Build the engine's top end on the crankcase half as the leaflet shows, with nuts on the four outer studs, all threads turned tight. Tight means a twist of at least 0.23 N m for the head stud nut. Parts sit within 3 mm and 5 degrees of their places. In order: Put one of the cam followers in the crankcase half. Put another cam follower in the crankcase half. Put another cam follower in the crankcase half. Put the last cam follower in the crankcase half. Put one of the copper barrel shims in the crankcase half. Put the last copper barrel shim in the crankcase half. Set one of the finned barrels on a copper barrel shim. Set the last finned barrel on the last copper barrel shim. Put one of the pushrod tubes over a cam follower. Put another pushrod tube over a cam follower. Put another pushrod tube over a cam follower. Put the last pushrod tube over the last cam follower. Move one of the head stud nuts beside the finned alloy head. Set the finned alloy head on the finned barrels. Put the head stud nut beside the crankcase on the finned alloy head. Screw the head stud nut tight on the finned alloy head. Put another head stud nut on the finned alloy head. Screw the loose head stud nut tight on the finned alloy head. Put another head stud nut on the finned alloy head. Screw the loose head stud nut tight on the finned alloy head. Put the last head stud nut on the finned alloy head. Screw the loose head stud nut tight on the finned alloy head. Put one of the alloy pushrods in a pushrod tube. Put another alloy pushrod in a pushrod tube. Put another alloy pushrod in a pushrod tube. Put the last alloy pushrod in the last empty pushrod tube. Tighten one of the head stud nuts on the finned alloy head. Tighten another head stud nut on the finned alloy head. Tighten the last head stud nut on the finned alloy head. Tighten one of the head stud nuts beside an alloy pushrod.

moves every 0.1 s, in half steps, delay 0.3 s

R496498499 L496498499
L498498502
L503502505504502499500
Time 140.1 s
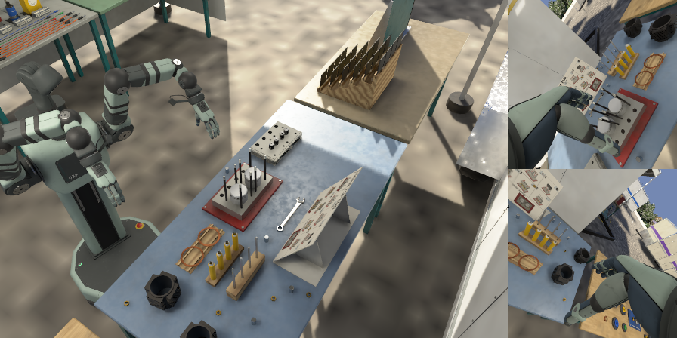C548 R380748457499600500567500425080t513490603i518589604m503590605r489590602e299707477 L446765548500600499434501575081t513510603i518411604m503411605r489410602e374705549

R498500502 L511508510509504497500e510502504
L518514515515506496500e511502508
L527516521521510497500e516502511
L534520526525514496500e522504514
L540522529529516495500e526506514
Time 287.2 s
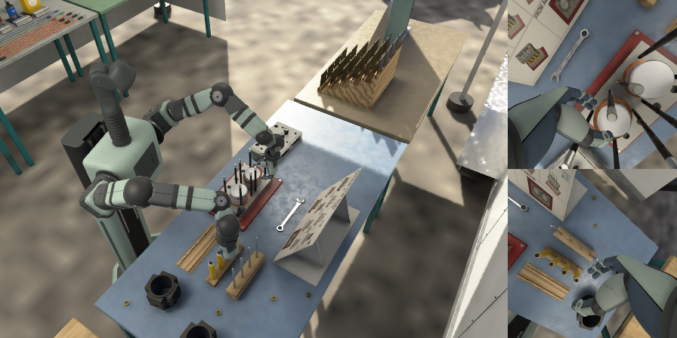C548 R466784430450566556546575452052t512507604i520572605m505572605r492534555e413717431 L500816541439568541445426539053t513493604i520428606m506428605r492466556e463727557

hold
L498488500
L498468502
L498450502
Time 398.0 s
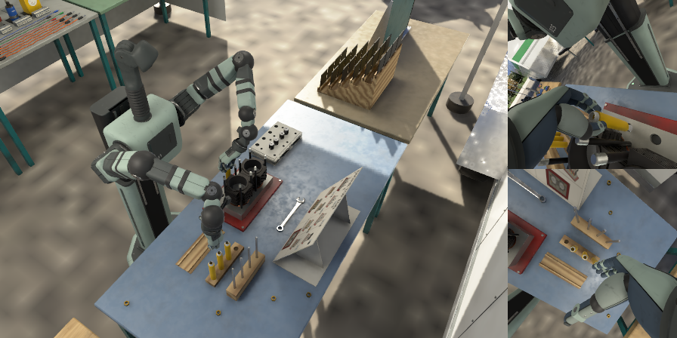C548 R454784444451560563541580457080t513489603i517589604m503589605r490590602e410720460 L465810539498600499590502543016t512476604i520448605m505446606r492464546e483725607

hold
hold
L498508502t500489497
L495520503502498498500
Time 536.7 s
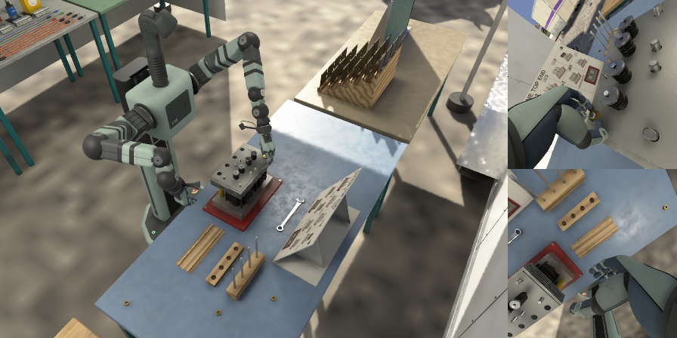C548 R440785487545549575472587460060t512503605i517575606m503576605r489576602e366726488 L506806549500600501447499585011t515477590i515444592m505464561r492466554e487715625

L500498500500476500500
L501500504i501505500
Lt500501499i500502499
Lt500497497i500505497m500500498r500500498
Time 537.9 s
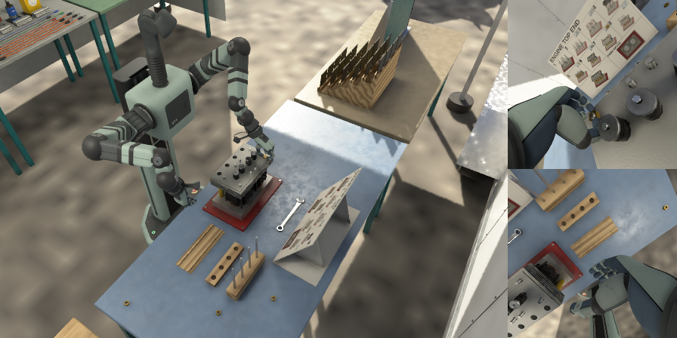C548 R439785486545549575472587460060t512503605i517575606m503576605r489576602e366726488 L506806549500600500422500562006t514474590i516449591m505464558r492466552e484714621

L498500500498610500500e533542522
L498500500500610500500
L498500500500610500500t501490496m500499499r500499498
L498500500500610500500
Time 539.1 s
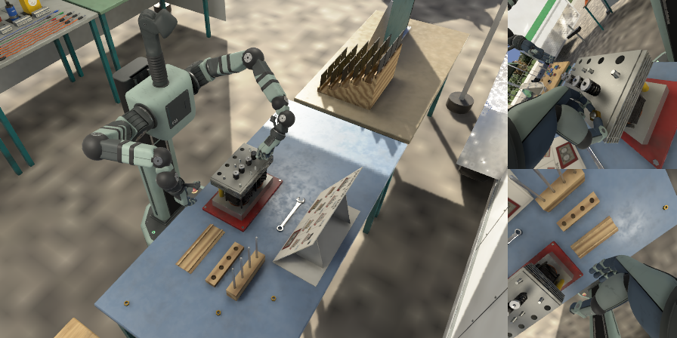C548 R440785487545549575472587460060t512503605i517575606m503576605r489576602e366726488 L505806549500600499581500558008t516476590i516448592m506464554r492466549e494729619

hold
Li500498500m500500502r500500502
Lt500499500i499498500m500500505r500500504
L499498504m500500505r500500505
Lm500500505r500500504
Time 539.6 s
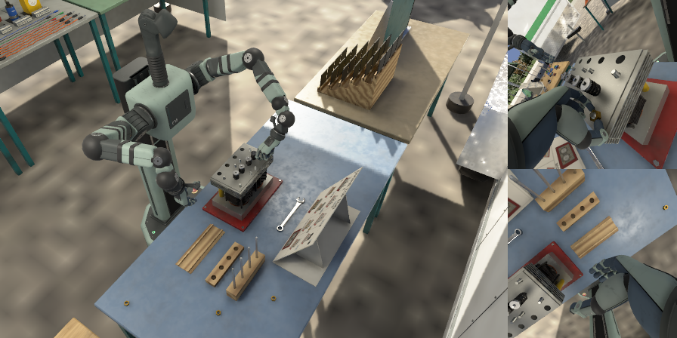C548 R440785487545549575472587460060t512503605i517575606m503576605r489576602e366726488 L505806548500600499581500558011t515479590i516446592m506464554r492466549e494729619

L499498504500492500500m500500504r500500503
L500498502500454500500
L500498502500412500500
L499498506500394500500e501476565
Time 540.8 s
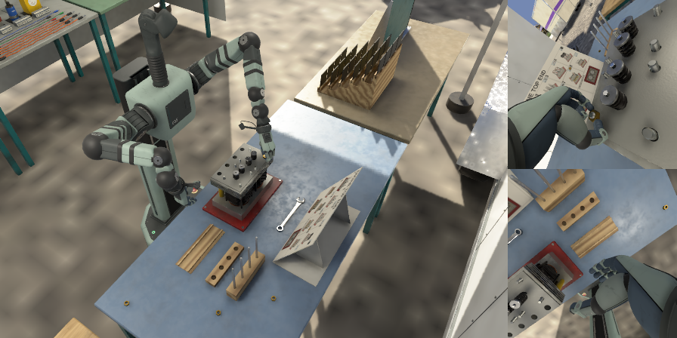C548 R440785487545549575472587460060t512503605i517575606m503576605r489576602e366726488 L506806549499600500448500585011t515478590i515444592m506464562r492466555e487715625

hold
L501500504500496500500i500505500
Lt500502500i500501499
Lt500499499i501504498
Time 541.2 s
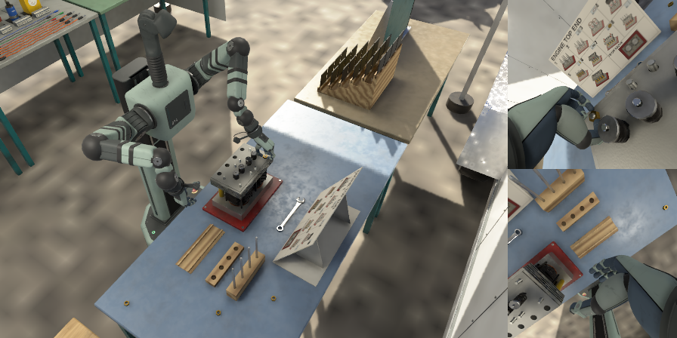C548 R439785486545549575472587460060t512503605i517575606m503576605r489576602e366726488 L505806549500600499409500542008t515475590i515446592m506464562r492466555e480714612

Lt500494497i501507496m500500498r500500498
Lt501491496i502509496m500500497
L499500504500508500500r500500497
L500500502500548500500t501491496i502509496m500500497
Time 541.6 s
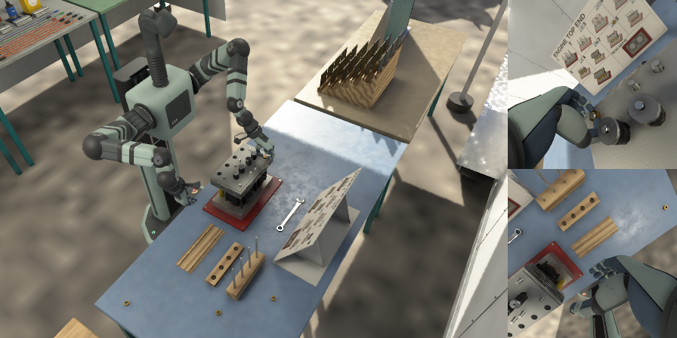C548 R440785487545549575472587460060t512503605i517575606m503576605r489576602e366726488 L506806549500600500409500541006t515475590i515448591m506464562r492466555e479714611

L500500502500588500500m500500497r500500498
L500500502500606500500r500500498
L500500500500610500500m500500497r500500498
L500500500500608500500e542542552
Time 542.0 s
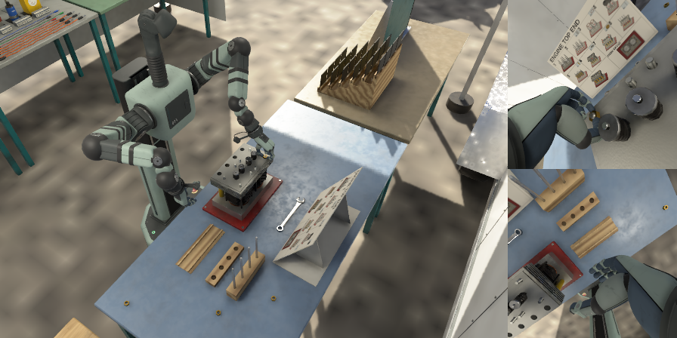C548 R439785487545549575472587460060t512503605i517575606m503576605r489576602e366726488 L506806549500600500422500562005t514474590i516449591m506464558r492466552e485714621

L498500500500608500500m500500497r500500498
L498500500500610500500
L498500500500612500500
L498500500500610500500m500499499r500499499
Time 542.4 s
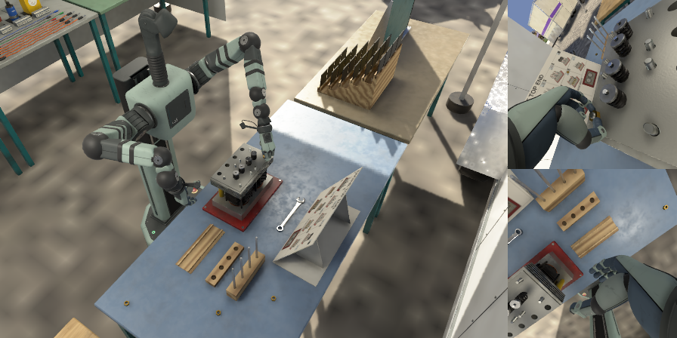C548 R440785487545549575472587460060t512503605i517575606m503576605r489576602e366726488 L506806549500600500493500600005t515474590i516449592m506464555r492466550e493721633

L498500500500602500500t500493497i500507497
L498500500500564500500t500497499i500502499r500500499
Lt499500500i500499500m500501501r500501501
Lt499501500r500501501
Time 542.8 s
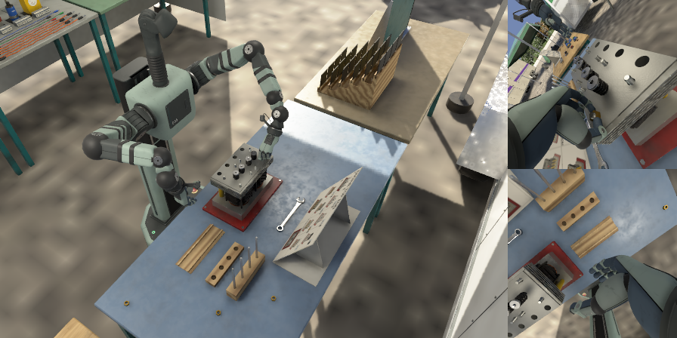C548 R440785487545549575472587460060t512503605i517575606m503576605r489576602e366726488 L505806549501600499569500572006t516475590i516449592m506463553r492466548e494728621

Li500499500
L498500502t499502500i500499500
Lt499503500i500497500
Lt499503500i500498500
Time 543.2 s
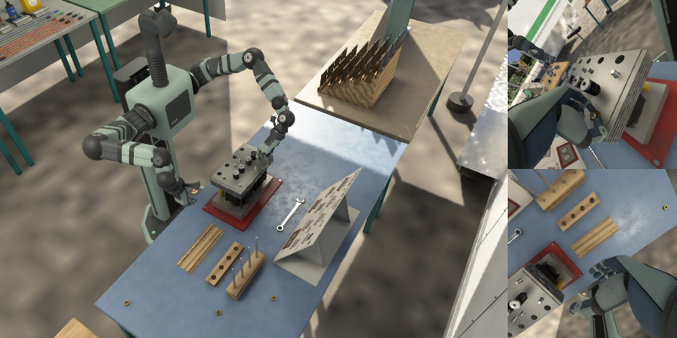C548 R440785487545549575472587460060t512503605i517575606m503576605r489576602e366726488 L505806549501600499581500558007t516476590i516448592m506464554r492466549e494729619

L497498504500494500500
L499498504500454500500t500499500i500498500m500500503r500500502
L501498504500412500500i499498500m500500505r500500504
L501498506500394500500m500500505r500500504
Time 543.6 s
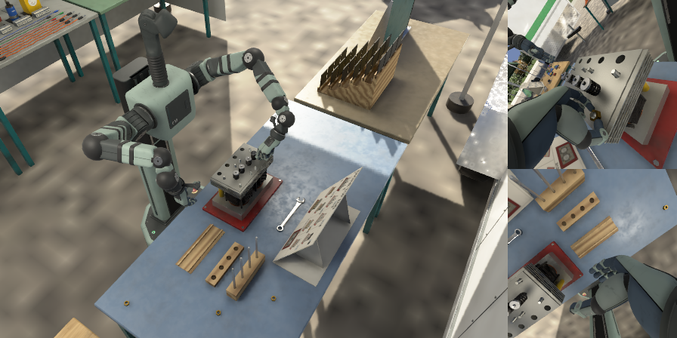C548 R440785487545549575472587460060t512503605i517575606m503576605r489576602e366726488 L505806548500600499581500559011t515479590i516446592m506464554r492466549e494729619

L499498506500392500500m500500504r500500503e496478550
L500498502500392500500
L502498500498390500500r500500501
L500498502498392500500m500499501r500500501
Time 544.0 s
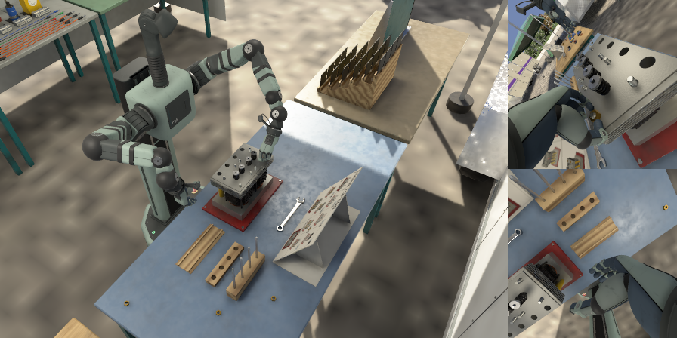C548 R440784487545549575472587460060t512503605i517575606m503576605r489576602e366726488 L505806549500600500528500596011t515478590i515444592m506464559r492467553e494723632

L497498504500392500500m500499502r500500501
L498498502500390498500r500500501
L498498502500398498500t500498500i500502500r500500501
L500498502500436498500t500495500i500505500
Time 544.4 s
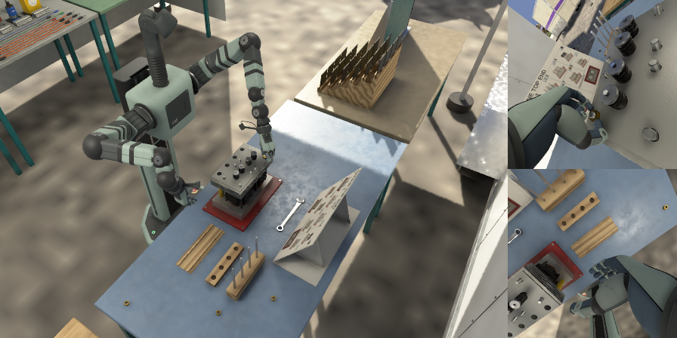C548 R440785487545549575472587460060t512503605i517575606m503576605r489576602e366726488 L506806549499600500448500585011t515477590i515444592m506464561r492467554e487716625

hold
L501500504i501505500
Lt500501500i501502499
L499500504500500500500t500497498i501505497m500500499r500499499
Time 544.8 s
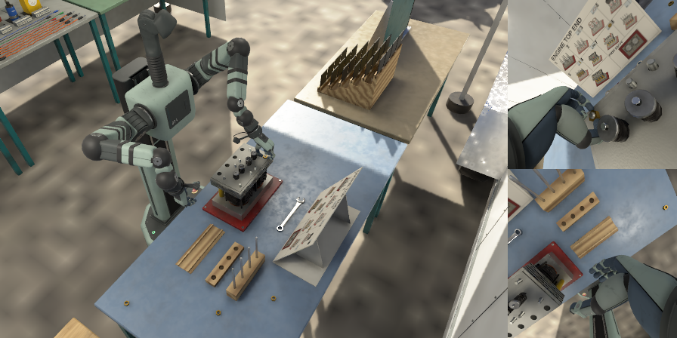C548 R439785486545549575472587460060t512503605i517575606m503576605r489576602e366726488 L505806549500600500409500541007t515475590i515446592m506463562r492467555e479714611

Lt500493496i501508495m500500497r500500497
Lt500492496
L500498502500508500500t501491496i502509496m500500497r500500498
L500498502500546502500m500500497r500500498e533506548
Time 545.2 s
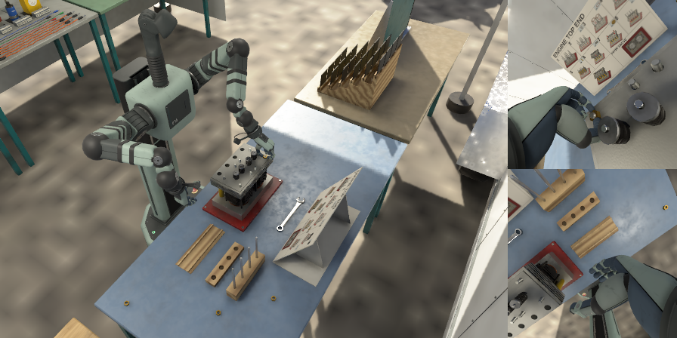C548 R440785487545549575472587460060t512503605i517575606m503576605r489576602e366726488 L506806549500600500409500541006t515474590i515448591m506463561r492466555e479714611

L500500502500588502500r500500498
L500500502498606500500i501509496m500500497r500500498
L500500500498610500500
L498500500500610500500m500500498r500500498
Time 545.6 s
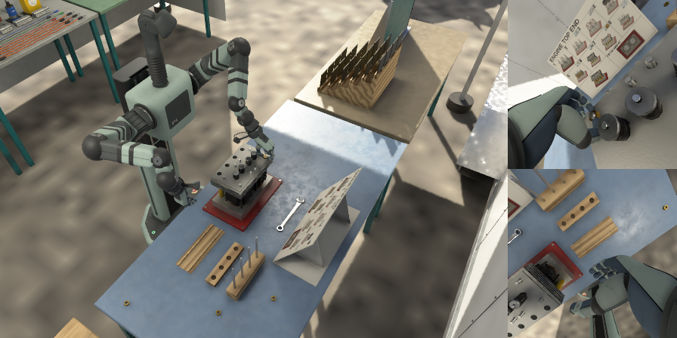C548 R439785486545549575472587460060t512503605i517575606m503576605r489576602e366726488 L506806549499600501422499562006t515474590i516448591m506463557r492466552e485715621

L498500500500610500500m500500498
L498500500500610500500
L498500500498610500500m500499498r500499499
L498500500500610500500
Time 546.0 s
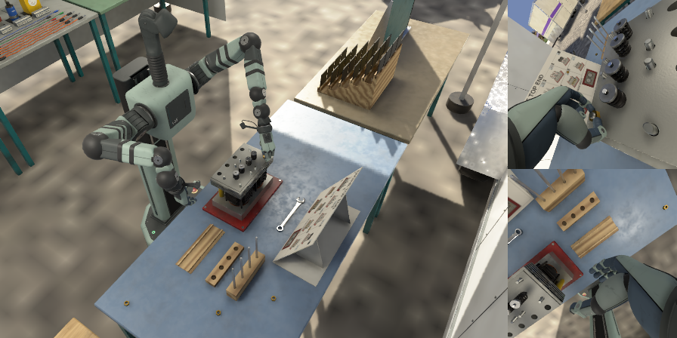C548 R440785487545549575472587460060t512503605i517575606m503576605r489576602e366726488 L505806549500600500493500600006t515474590i515449591m506463555r492466549e493721632

L498500500500602500500t500492497i501506497
L498500500500562500500t500497499i501502499m500500501
L498500500500522500500t499500500i500499500m500501501r500501501
Lt500501500
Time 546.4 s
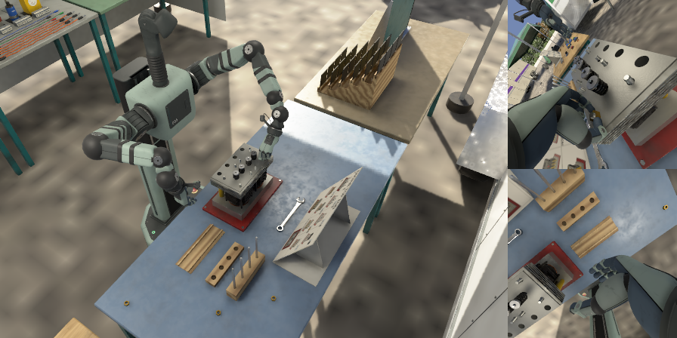C548 R440785487545549575472587460060t512503605i517575606m503576605r489576602e366726488 L505806549500600499569500572006t516475590i515449591m506462553r492465548e494728621

Lt499501500
Lt499502500i499499500
Lt499503501i499497500
Lt499503500
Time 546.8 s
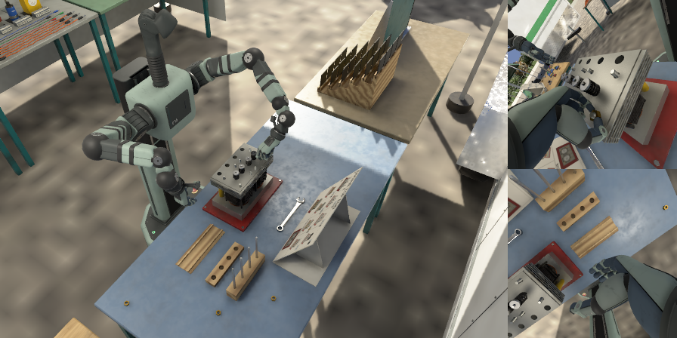C548 R440785487545549575472587460060t512503605i517575606m503576605r489576602e366726488 L505806549500600498582501558008t516475590i515448592m506463554r492466549e494729619

Li500499500
Lt500500499
L499498504500492500500t500499500
L499498504500454500500t500498500i500499500m500500503r500500502
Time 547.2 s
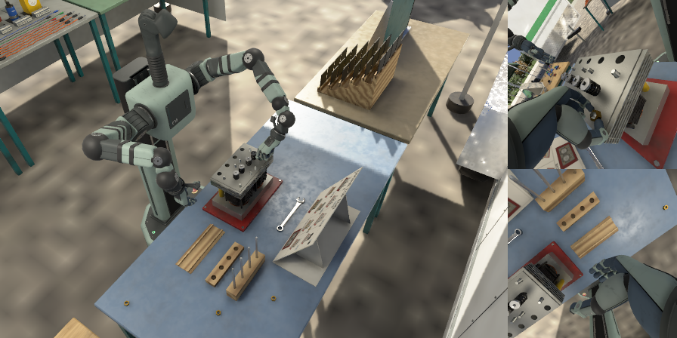C548 R440785487545549575472587460060t512503605i517575606m503576605r489576602e366726488 L505806548500600499581501558012t515479591i514445592m506463554r492466549e494729619

L499498504500412500500e508478564
L499498506500394500500m500500504r500500503
L499498506500392500500i500499500
L499498504500390500500r500500501
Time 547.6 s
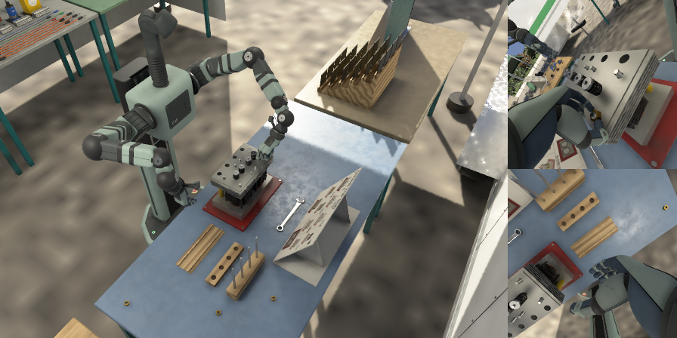C548 R440785486545549575472587460060t512503605i517575606m503576605r489576602e366726488 L505807548500600499565500576011t515478591i515445591m506463555r492466550e495726626

L502500502500390500500m500500501r500500501
L500500500500392500500m500500502r500500502
L500498502500392498500m500500503e463474433
L499498504500392498500
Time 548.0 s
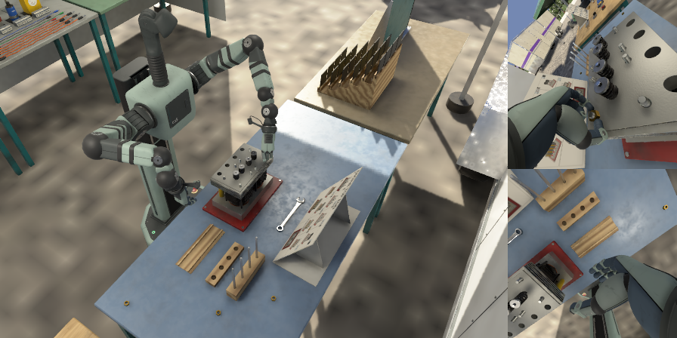C548 R440784487545549575472587460060t512503605i517575606m503576605r489576602e366726488 L505806549499600500486500599011t515477590i515444592m506463558r492466552e492719632

L500498502500398500500t500498500i500501500m500500503r500500502
L498498502498436498500t500495500i500505500
L498500502
L499500504500496500500i501505500
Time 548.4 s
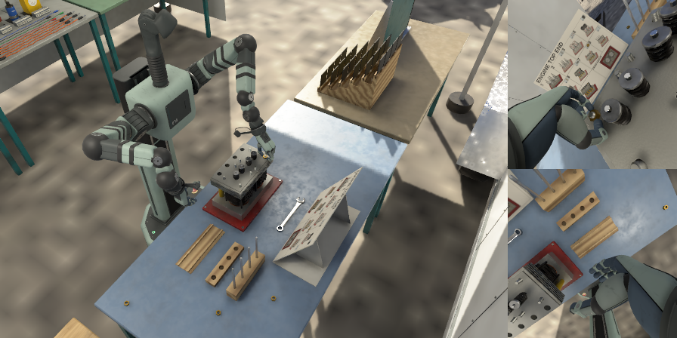C548 R440785487545549575472587460060t512503605i517575606m503576605r489576602e366726488 L506807550499600500418500558011t515477590i515444591m506463561r492466554e482715615

Lt500501499i500501499
Lt500497498i501505498m500500498r500500498
Lt500493496i501508495m500500497
Lt501492496r500500497
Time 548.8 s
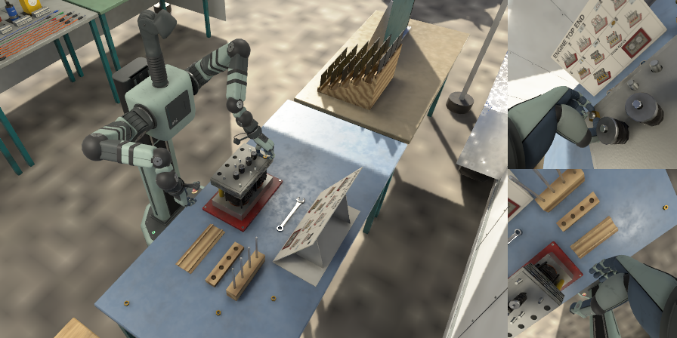C548 R440785487545549575472587460060t512503605i517575606m503576605r489576602e366726488 L505806549500600499409501541006t515474591i515447592m506463563r492466556e480714612

L499500504500508500500t501491496i502509496m500500497
L500500502500546500500m500500497r500500498
L500500502500588502500r500500498
L500500502500606502500m500500497r500500498
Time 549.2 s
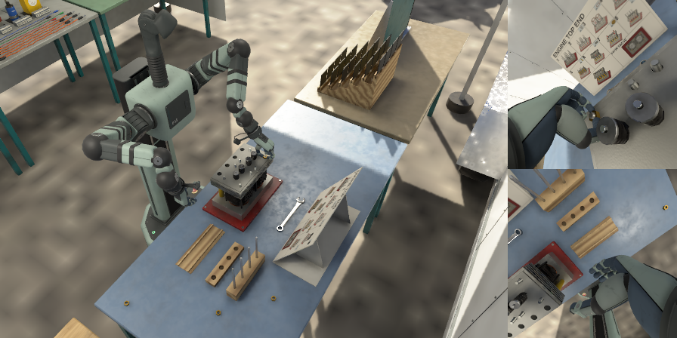C548 R440785487545549575472587460060t512503605i517575606m503576605r489576602e366726488 L506807549500600500409500542006t515474590i515448591m506463560r492466553e481714612

L500500502500610500500
L500500500500610498500m500500497r500500498
L500500500498610500500
L498500500498610500500
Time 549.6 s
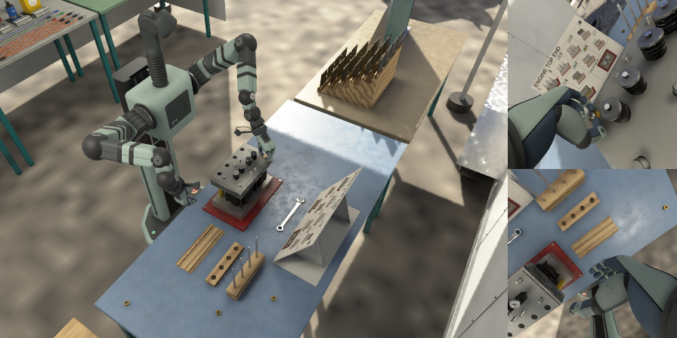C548 R440784487545549575472587460060t512503605i517575606m503576605r489576602e366726488 L505807549499600500453500588006t515474590i516448591m506463556r492466551e490718630

L498500500500610500500m500499498r500499498
L498500498500610500500
L498500500500602500500t500493497i500506497
L498500500500562500500t500497499i500502499m500501501r500501501
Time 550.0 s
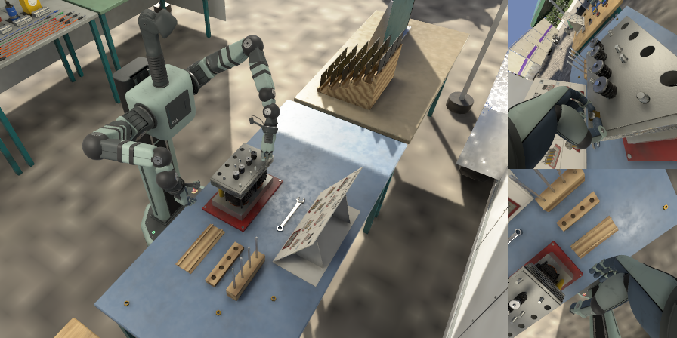C548 R440785487545549575472587460060t512503605i517575606m503576605r489576602e366726488 L505806549500600499535501594006t515474590i516449591m506463554r492466549e494725629

L498500500502522500500t499500500i500499500
Lt499501500
Lt499501500i500499500
Lt499502500i500499500
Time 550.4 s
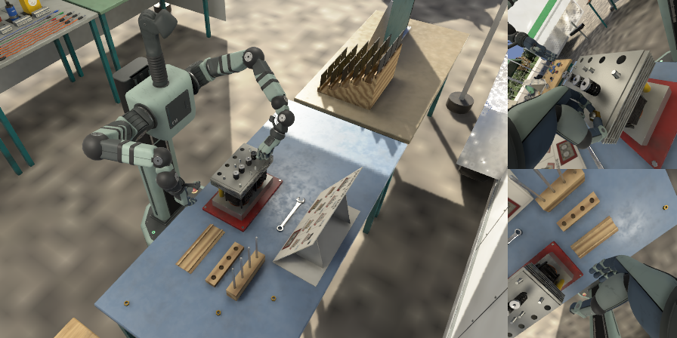C548 R440785487545549575472587460060t512503605i517575606m503576605r489576602e366726488 L505806549500600499581501559006t516475590i515449591m506463553r492466548e494729619

Lt499503500i500498500
Li500497500
Li500498500
Lt500499500
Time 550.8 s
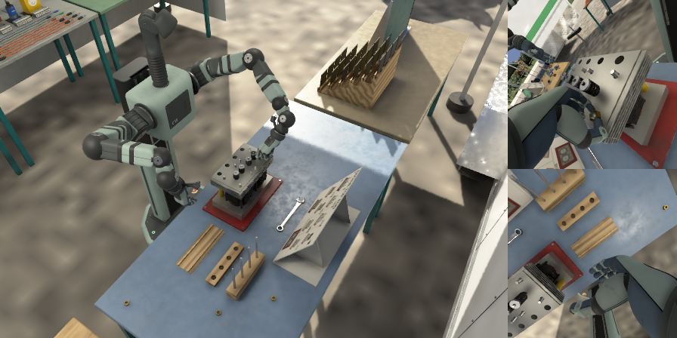C548 R440785487545549575472587460060t512503605i517575606m503576605r489576602e366726488 L505807549500600499581501558009t515477590i515447591m506463554r492467549e494729619

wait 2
Lt500502500i500497500m500500502r500500502
Li499497500m500500505r500500504
Lm500500505r500500504
Lm500500505r500500504
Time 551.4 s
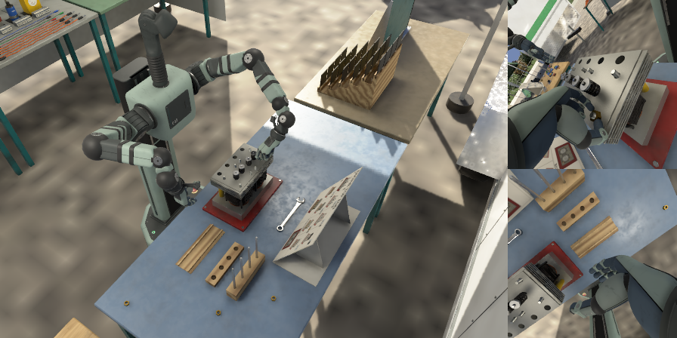C548 R440785487545549575472587460060t512503605i517575606m503576605r489576602e366726488 L505807548500600500581500558011t515478590i515445591m506463554r492467549e494729618

Lm499500504
Lr500500502
hold
Lm500500501
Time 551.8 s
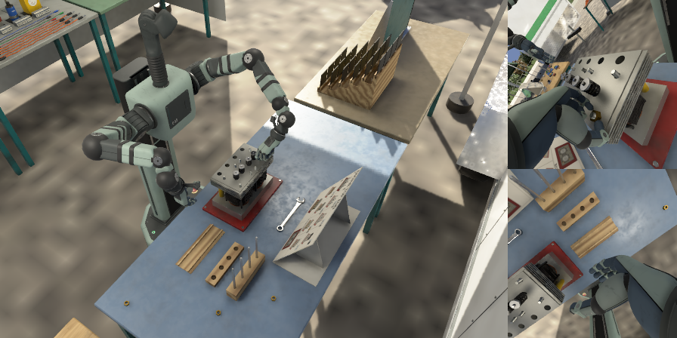C548 R440785487545549575472587460060t512503605i517575606m503576605r489576602e366726488 L505807548500600500581500558014t515480590i515442591m506464560r492467554e494729618

hold
L499498504500476500500
L500498502500432500500e509484554
L499498504500402500500
L501498508500394498500
L501498506500392498500
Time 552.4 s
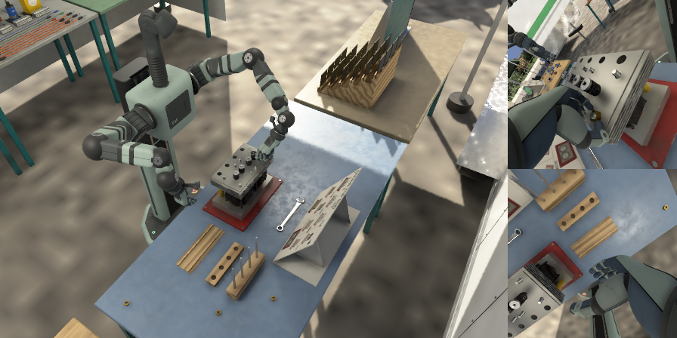C548 R440785486545549575472587460060t512503605i517575606m503576605r489576602e366726488 L505807548500600500572500570014t515480590i515442591m505464562r492467555e495727624

L500498502498392500500
L500498500498418500500t500497500i500503500
L500498500498462498500t500495500i500505500
hold
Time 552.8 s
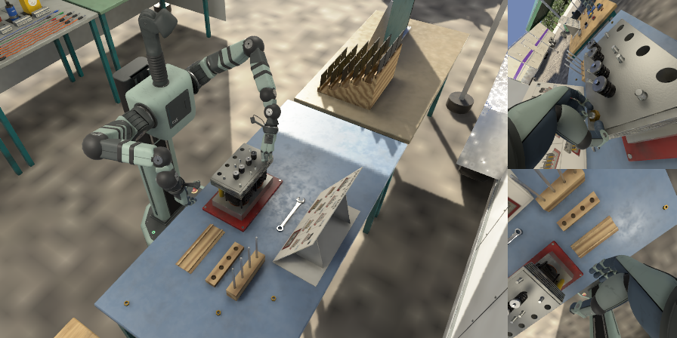C548 R440784487545549575472587460060t512503605i517575606m503576605r489576602e366726488 L505806549500600500498500600014t515480590i514442591m505464562r492467555e493721633

Li501505500
Lt500502500i501505500
Li501505500
Lt500499499i500502499
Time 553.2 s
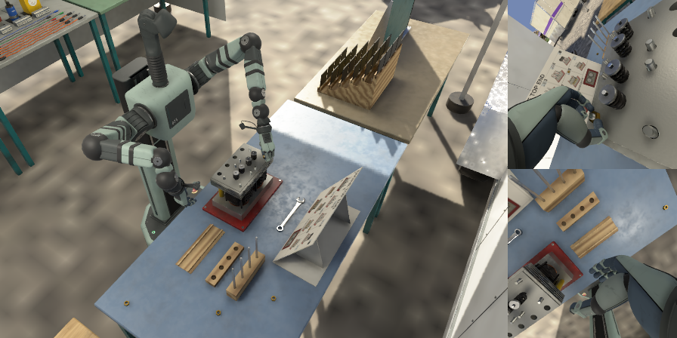C548 R439785487545549575472587460060t512503605i517575606m503576605r489576602e366726488 L505806549501600499471501596009t515476591i515446591m505464562r492467555e492719632

Lt500491496i501508495m500500498r500499498
Lt501484493i502513491m500500497r500500497
Lt502484492i503514490
Lt502483492i503516490m500500497r500500498
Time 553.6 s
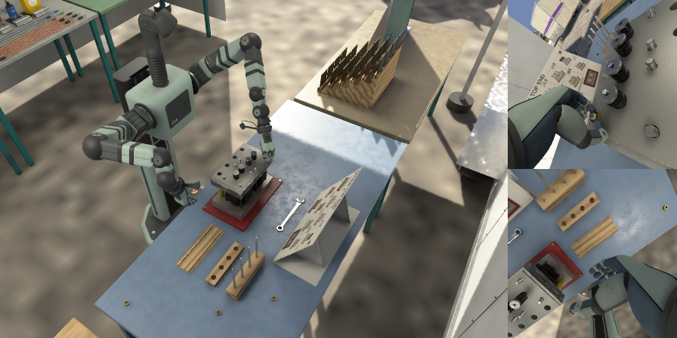C548 R440785487545549575472587460060t512503605i517575606m503576605r489576602e366726488 L506806549501600499472501596008t514477590i515450592m505464562r492467555e492719632

Lm500500497r500500498
L500500502500510500500r500500498
L500500502500528500500i504517489m500500497r500500498
L500500502500540500500
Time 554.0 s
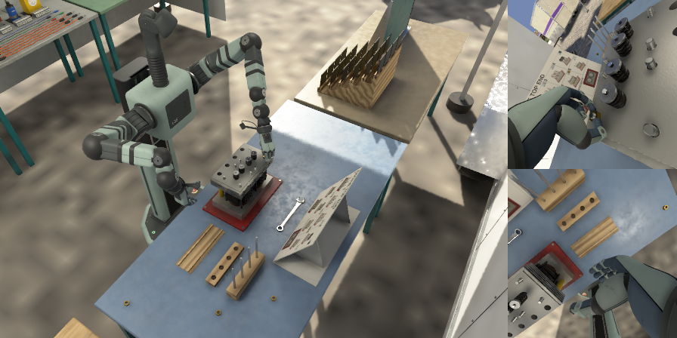C548 R440785487545549575472587460060t512503605i517575606m503576605r489576602e366726488 L505806549500600499472501596006t514475590i515450592m505464558r492466552e492719632

L500500502500542500500m500500498r500499498
L500500502500542500500
L500500502500542500500t501483491m500499498r500499498
L500500502500542500500
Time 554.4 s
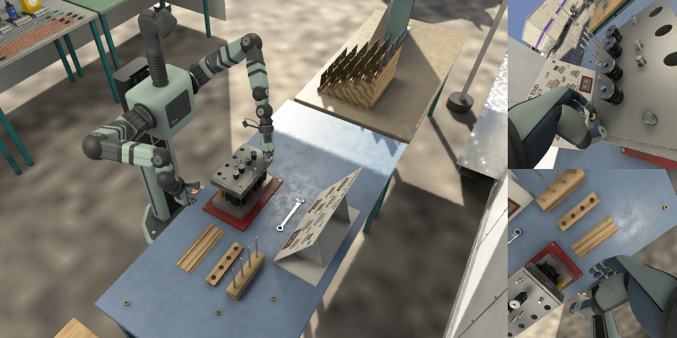C548 R440785487545549575472587460060t512503605i517575606m503576605r489576602e366726488 L505806549500600499494501600006t515475590i515450592m505464555r492466550e493721633

L500500502500544500500
L500500502500534500500
Lr500499499
hold
